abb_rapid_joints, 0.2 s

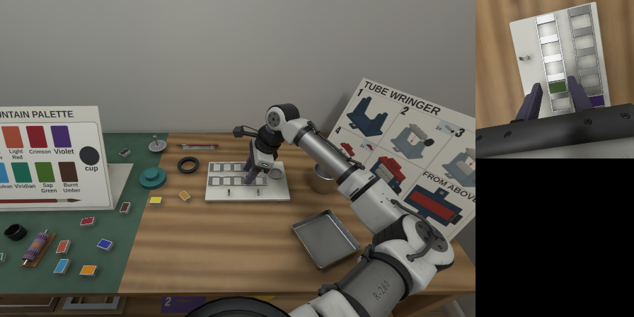R joints 63 76 -82 102 95 -88 126, 733 -32 55, -1 36 -93, 100 4 0, 43. Torso joints 658. Base. Head 0 45. Camera 251 0 603, 71 0 -71, 0 -100 0
MoveAbsJ [63.1,76.4,-82.5,102.0,95.1,-87.6,125.6], vmax, fine, tool0;
g_MoveTo 42.7;
Set_torso [658.3];
Set_base [0.0,0.0,0.0];
Set_head [0.0,44.9];

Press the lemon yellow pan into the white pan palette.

MoveAbsJ [57.9,79.1,-82.8,103.5,96.7,-89.7,121.8], vmax, fine, tool0;
g_MoveTo 45.7;
Set_base [-0.1,-0.1,0.0];
